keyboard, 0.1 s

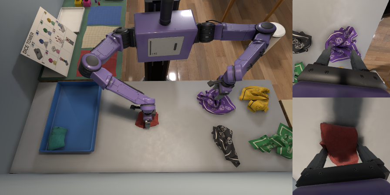R -2 956 292, 0 100 -7, 2 7 100, 94. L 407 825 408, 0 100 0, 5 0 100, 61. Base. Camera 1757, -1 91 42, 100 1 0

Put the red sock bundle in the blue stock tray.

R> f2
